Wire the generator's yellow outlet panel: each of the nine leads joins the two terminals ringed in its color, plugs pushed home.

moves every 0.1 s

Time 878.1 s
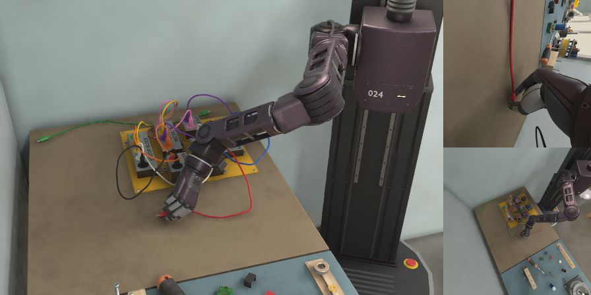C533 R465703497426567502515520403004t513527604i513551606m505536562r492534555l482533550e548634505

Rt500504500i501493500
Rt500501500i500497499
Rt501511496i502487495m500500499l500500499
Rt502521491i504478489m500500497r500500498l500500498
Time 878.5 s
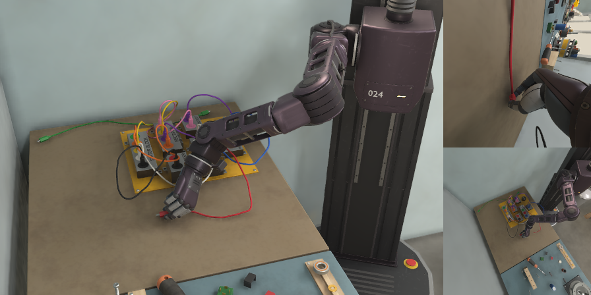C533 R465704497426568503515521403001t513528604i513548606m505536562r492534555l482533550e548634505

Rt502518493i503483492l501500498
Rt501513496i502487495m500500497r500500498l501500498
Rt502515494i501485493m500500497r500500498l501501498
Rt504518493i502482492r500500498
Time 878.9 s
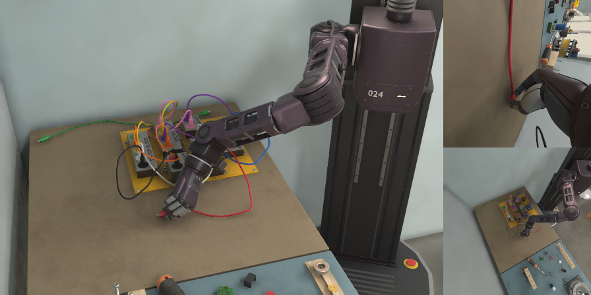C533 R465704497426568503515521403001t512529604i513547605m505537558r492534552l483533547e548634505

Rt503513495i502487495m500500497r500500498l500500498
Ri502488495r500500498l500500498
Rt502512496m500500497r500500498
R501496501i502489496r500500498l500500498
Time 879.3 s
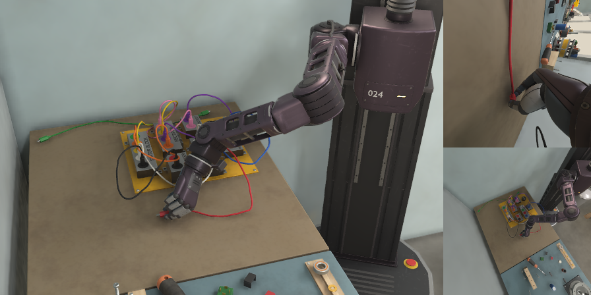C533 R465704497426568503515521403001t513528604i513548605m505537555r492534550l482534545e548634505

R501492501t502511496m500500498r500500498
R501484501t502511497i502490497m500501498r500501498l500501499e499485501
R501477500500500499500t502510497i502490496l500501499e499476502
R502470502500501498500e498467504
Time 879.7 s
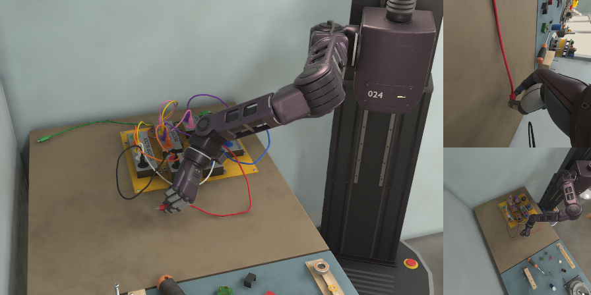C533 R465697497427568503516521403002t513529604i514548606m505538553r492535548l482534543e548629505

R503468504500503496500r499501499l500501499e496461507
R506469506500506493500e493453512
R507470508499509489500i501490497e491448517
R509471510499511486500e489446523
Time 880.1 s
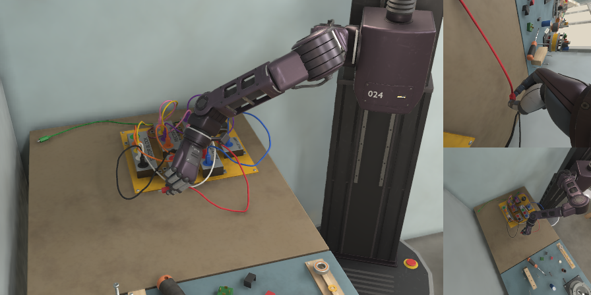C533 R467687499433574507511519402002t513529604i514548605m505538553r491536547l482535542e546612509

R509472511498512485500e489451525
R510473511498512484500i501489496
R510474512497512484500i501490496
R508477514497511483500i502490496e488466528
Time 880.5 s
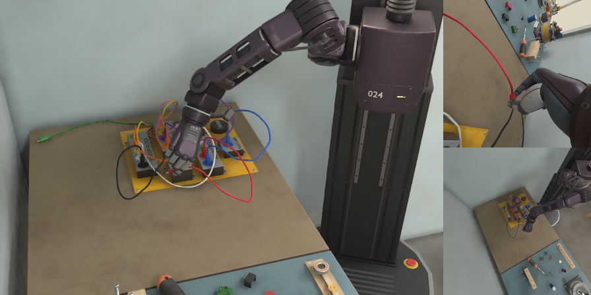C533 R471677503452586514498515401002t513529604i513548606m505538553r491536547l482535542e543595518

R506481515496511483500e484472527
R502486517496510483500e481480525
R500491520495509483500
R498496521495509483500
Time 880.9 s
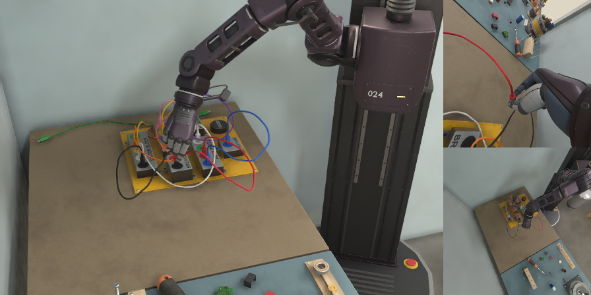C533 R473672511477596513487510401002t513529604i514548605m505538553r491536547l482535542e537587528

R497498522494509482500
R497498522494508483500
R497498523493508483500
R497499523493508483500
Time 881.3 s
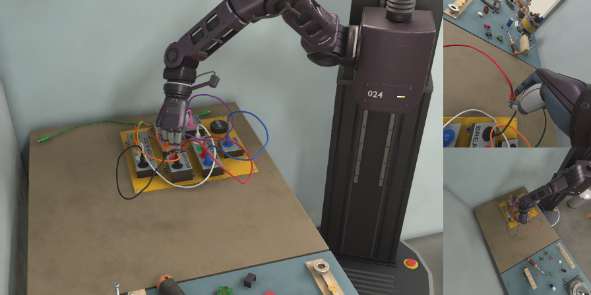C533 R472672519501600506478506403002t513529604i514548605m505538553r491536547l482535542e527586535

R497499523493507483500
R497499523492507483500
R497499523492507484500
R497499523492507484500e474505529
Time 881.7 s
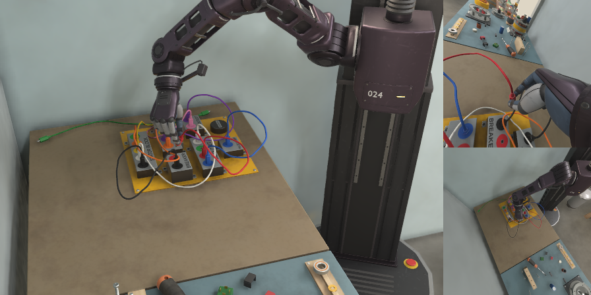C533 R471671527523597494469502405002t513529604i514548605m505538553r491536547l482535542e518587544

R497499522492507484500e474505534
R497501522492507483500e474506538
R496503522493506484500e474509539
R494509522494506485500e474515538
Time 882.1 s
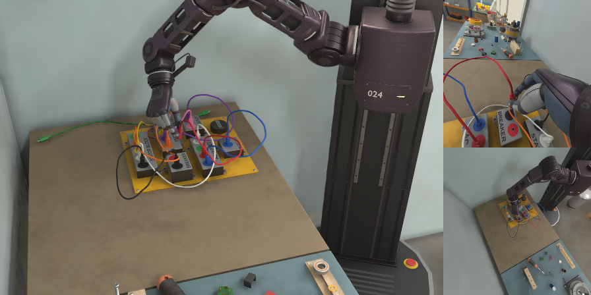C533 R470672534541590483462500407002t513529604i514548605m505538553r491536547l482535542e508589557

R492516521494505486500e474522534
R491520519494504488500e475527531
R491521516495504491500e478527529
R494516512497503494500e485521522
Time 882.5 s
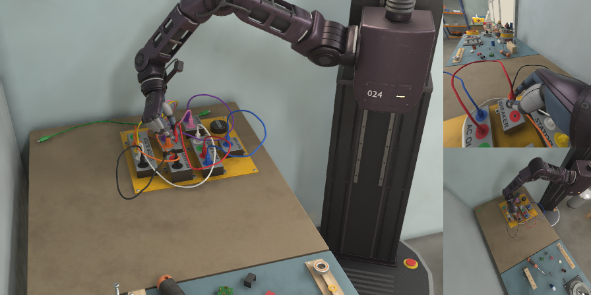C533 R467679542554580473456499410002t513529604i514548605m505538553r491536547l482535542e499598570

R497510507498502496500
R499504503
hold
hold
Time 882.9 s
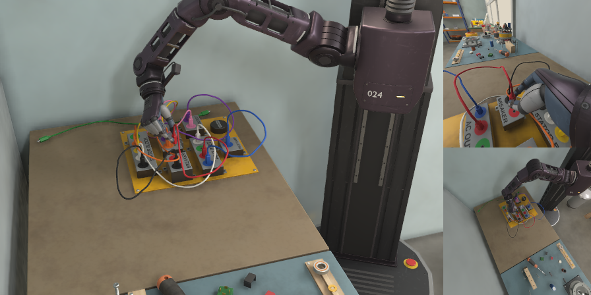C533 R466681544556578471455499411002t513529604i514548605m505538553r491536547l482535542e496602573

hold
hold
hold
hold
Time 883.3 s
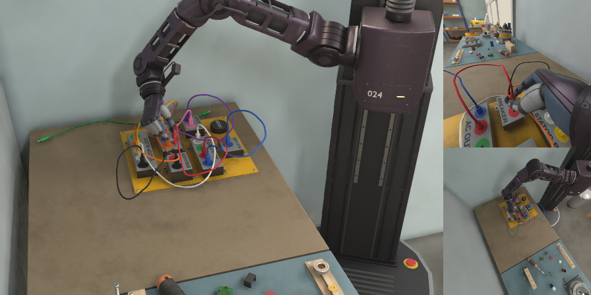C533 R466681544556578471455499411002t513529604i514548605m505538553r491536547l482535542e496602573

hold
hold
hold
R500503499
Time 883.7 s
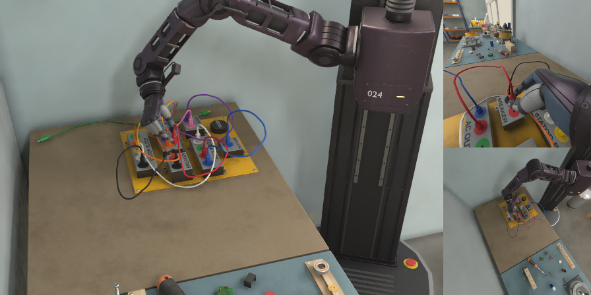C533 R466681544556578471455499411002t513529604i514548605m505538553r491536547l482535542e496602573

R500507499501500500500
R499512499
R499515498502499501500
R500515499
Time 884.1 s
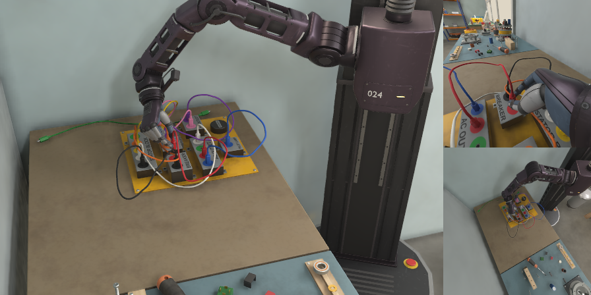C533 R465686543556579473456501410002t513529604i514548605m505538553r491536547l482535542e495605573

R500512499
R501508500
R501504500
R501502500501500500500t500509497i501489496
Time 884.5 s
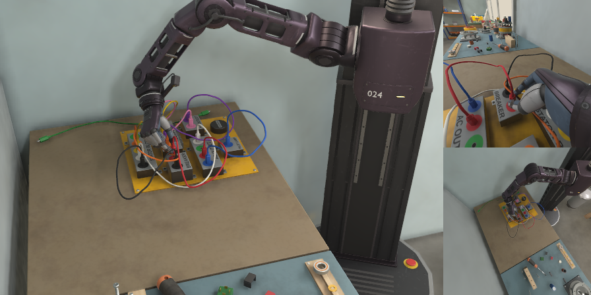C533 R465689543556579474456501410002t513529604i514548605m505538553r491536547l482535542e494607573

hold
hold
hold
hold
R502500499
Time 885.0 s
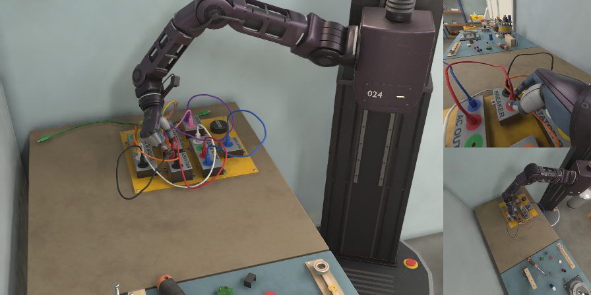C533 R465689543556579474456502410002t513528604i513548605m505538553r491536547l482535542e494607573

R502501499499501499500
R502502500
R502503500
R501503500
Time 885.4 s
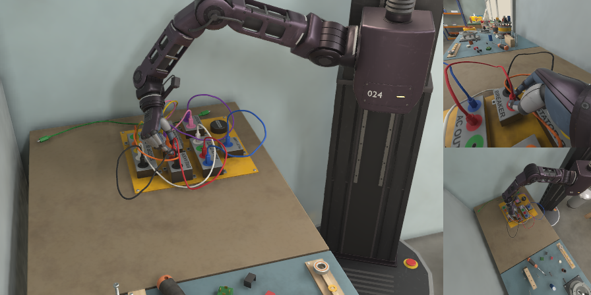C533 R465690543556578473455501411002t513528604i513548605m505538553r491536547l482535542e494608573

hold
R501502500t501510497i502489496
Rt501512496i503486495
Rt501515495i503484494
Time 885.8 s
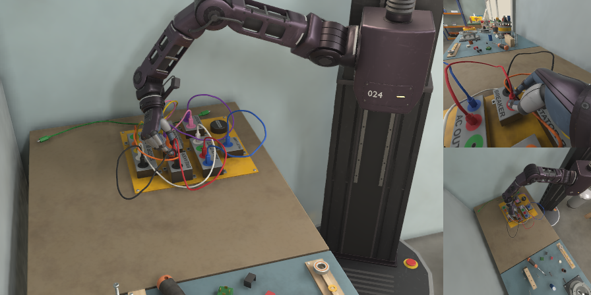C533 R465691543556578473455501411002t514528604i514548605m505538553r491536547l482535542e493609573

Rt501517494i503482492
Rt501519493i502480491
Rt501521491i503478489
hold
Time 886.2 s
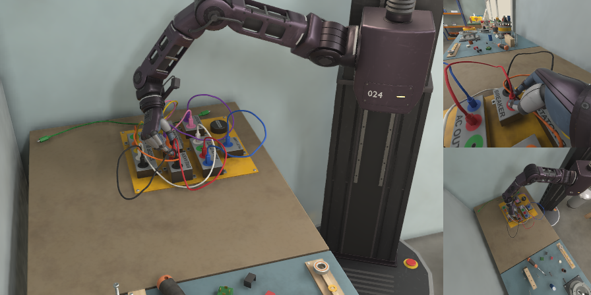C533 R465691543556578473455501411001t514529604i514547605m505538553r491536547l482535542e493609573

hold
Ri503478489
hold
R501500499500498500500t502523491i504476488
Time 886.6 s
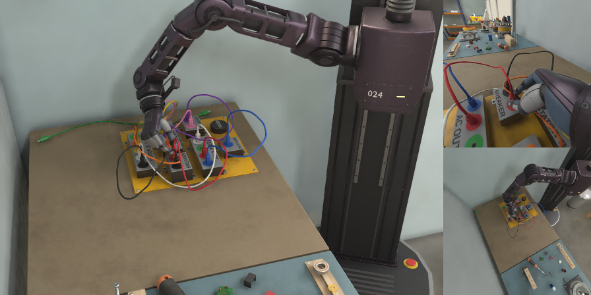C533 R465691543556578473455501411001t513529604i514547605m505538553r491536547l482535542e493609573

R500501499500493500500t502524490
R499502499500488500500e495513506
R499502499500485501500i505475487e494515509
R499502500500488501500
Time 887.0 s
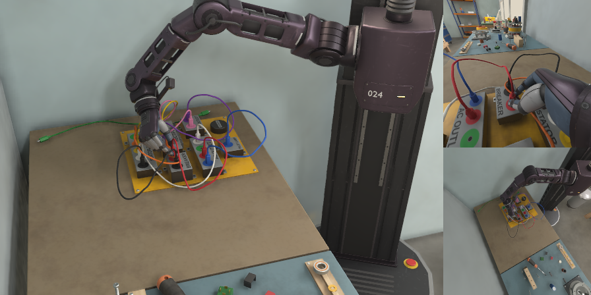C533 R465691543559578482469501405001t514529604i513547605m505538553r491536547l482535542e492612575

R500502501501499500500
R501502502501510500500
R502502502500517500500
R502502503500519500500
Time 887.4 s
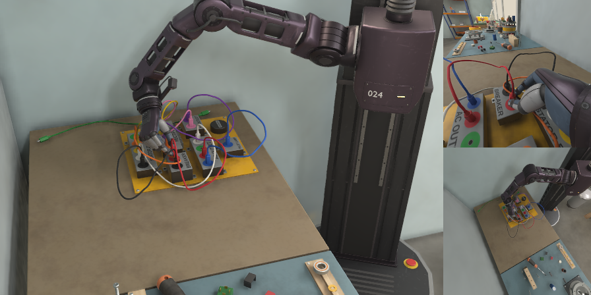C533 R465691543557578474458501409001t514529604i514547605m505538553r491536547l482535542e493610576

R502502503501519500500
R502502503501518500500
R502502503501518501500
R502502502501514501500e503491509
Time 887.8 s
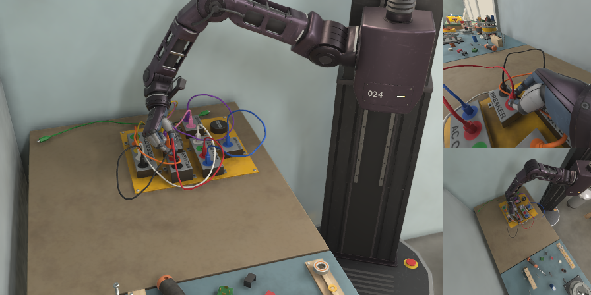C533 R465691543550578463440501420001t514529604i514547605m505538553r491536547l482535542e495605577

R502502501500501500500
R501502499500488500500
R499502498500481500500
R500502498501482500500
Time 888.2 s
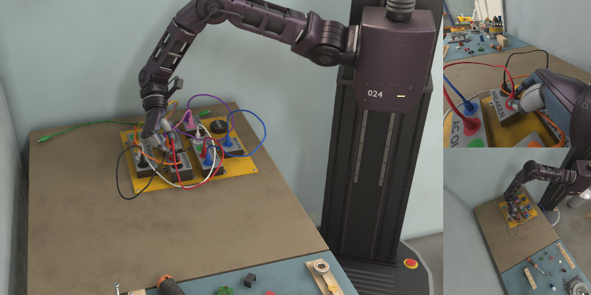C533 R465691543554578469449501414001t514529604i514547605m505538553r491536547l482535542e494607578

R501502499501488500500
hold
hold
hold
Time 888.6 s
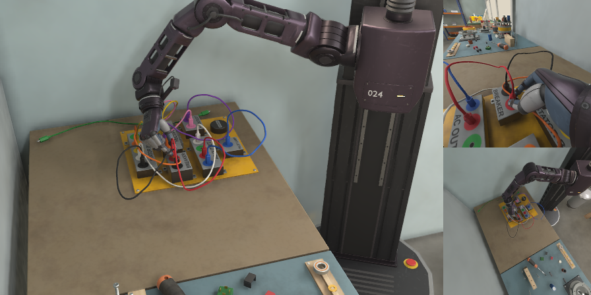C533 R465691543556578473455501411001t514529604i514547605m505538553r491536547l482535542e493609577

R501503500500493500500
R501503499500486500500t503531484i506469481
R501504499501482500500t503532483i507467480
R501505500501484500500i507467479
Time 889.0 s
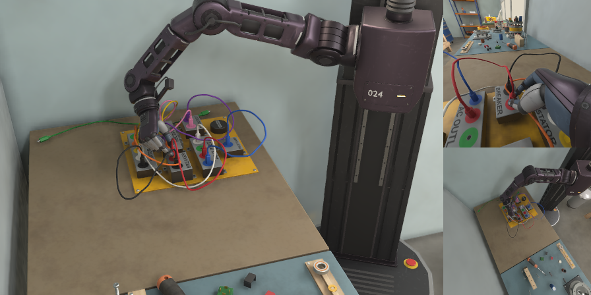C533 R465691543560578481468501405000t514530604i514547605m505538553r491536547l482535542e492613576

R501504501501496500500
R502504503500510500500
R503504504500519500500e504486510
R503504504501521501500e505484511
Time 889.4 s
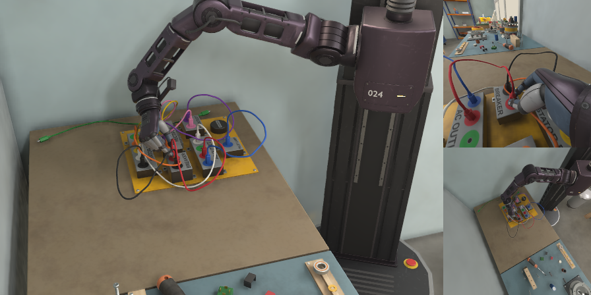C533 R465691543558578477463501407000t514530604i514548605m505538553r491536547l482535542e492612576

R503504504501521500500e505486508
R503504504501521500500e506486502
R504504504501521500500
R504504503501519500500
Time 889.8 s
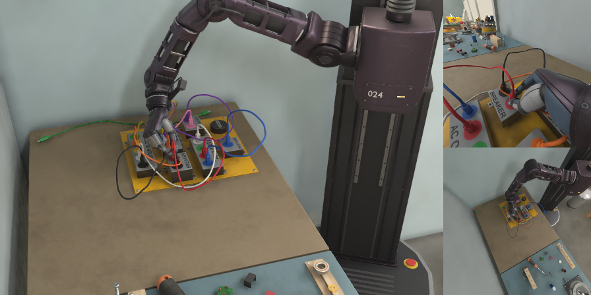C533 R465692544549578461436501423000t514530604i514548606m505538553r491536547l482535542e494606578

R503504502501508500500
R501504501501495500500
R500504500501487500500
R500504500501485500500
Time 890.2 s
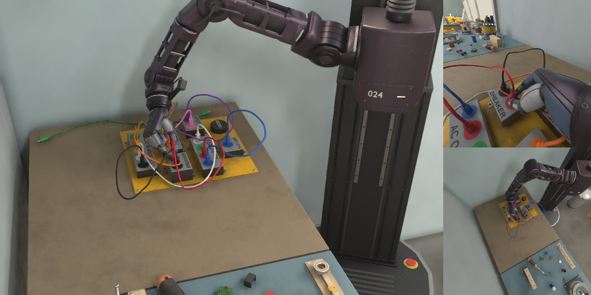C533 R465692544551578463441501420000t514530604i514547605m505538553r491536547l482535542e494606578

R501504499501484500500
R501504499501485500500
R502504500501490500500
R502504501501495500500
